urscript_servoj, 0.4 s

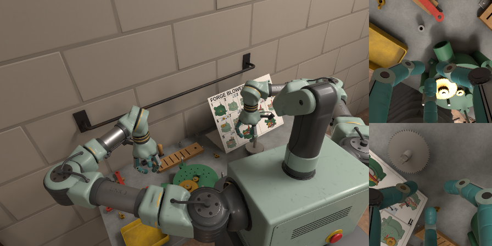R joints 91 38 -91 104 -125 108 94, 492 -171 141, 0 0 -100, -47 88 0, 42, tips 0 -28 146, 25 15 147, -25 14 147. L joints 101 61 -92 118 -121 115 7, 421 308 199, 1 0 -100, 98 -21 1, 19, tips 0 17 146, 15 -9 147, -15 -9 146. Torso joints 274. Base. Camera -255 320 876, 78 -20 -59, -32 -94 -10
servoj([1.5823, 0.6553, -1.5842, 1.8167, -2.1748, 1.8891, 1.6325]) # right
rq_move(180) # right
set_thumb([0.000, -0.028, 0.146]) # right
set_index([0.025, 0.015, 0.147]) # right
set_middle([-0.025, 0.014, 0.147]) # right
servoj([1.7567, 1.0689, -1.6113, 2.0596, -2.1068, 2.0003, 0.1177]) # left
rq_move(221) # left
set_thumb([0.000, 0.017, 0.146]) # left
set_index([0.015, -0.009, 0.147]) # left
set_middle([-0.015, -0.009, 0.146]) # left
set_torso([0.274])
set_base([0.000, 0.000, 0.0000])

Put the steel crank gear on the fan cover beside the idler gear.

servoj([1.5415, 0.7401, -1.6049, 1.7292, -2.1948, 1.8444, 1.5888]) # right
rq_move(220) # left
set_thumb([0.000, 0.018, 0.146]) # left
set_index([0.015, -0.009, 0.146]) # left
set_base([0.000, 0.000, -0.0002])
